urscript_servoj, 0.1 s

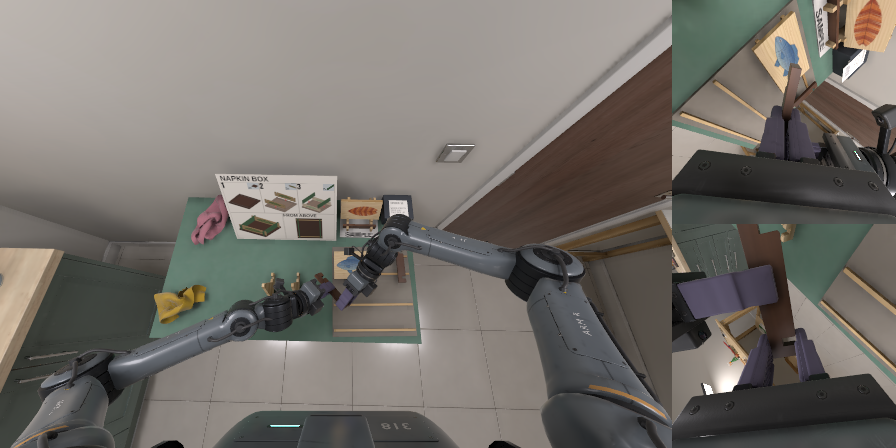R joints 54 30 -92 93 -64 18 -72, 252 -26 1050, -60 48 -64, 35 -56 -75, 29. L joints 8 46 -66 121 -12 -39 -41, 295 24 1042, 36 -57 -74, 59 -47 65, 8. Torso joints 775. Base. Head 0 69. Camera 216 0 1802, 36 0 -93, 0 -100 0
servoj([0.9363, 0.5273, -1.6112, 1.6221, -1.1218, 0.3116, -1.2553]) # right
rq_move(176) # right
servoj([0.1474, 0.7961, -1.1561, 2.1121, -0.2093, -0.6746, -0.7198]) # left
rq_move(232) # left
set_torso([0.775])
set_base([0.000, 0.000, 0.0000])
set_head([0.0005, 1.1995])

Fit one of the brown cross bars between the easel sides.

rq_move(138) # right
rq_move(255) # left
set_base([0.000, 0.000, -0.0002])
